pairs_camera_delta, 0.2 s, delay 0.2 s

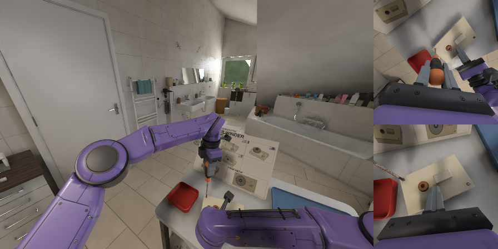R 141 372 504, 35 46 82, 85 20 -48, 0. L 94 193 532, 0 92 38, 29 36 -88, 29. Base. Camera 590, 0 -93 -38

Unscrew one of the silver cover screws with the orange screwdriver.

R: position x=+2 y=+10 z=+5 rotation rx=-1.2 ry=+0.0 rz=+0.2 grip=+1 | L: position x=-1 y=+0 z=+5 rotation rx=-0.4 ry=+52.9 rz=+21.7 grip=-29 | base forward=+0 left=+0 turn_left=+0.0
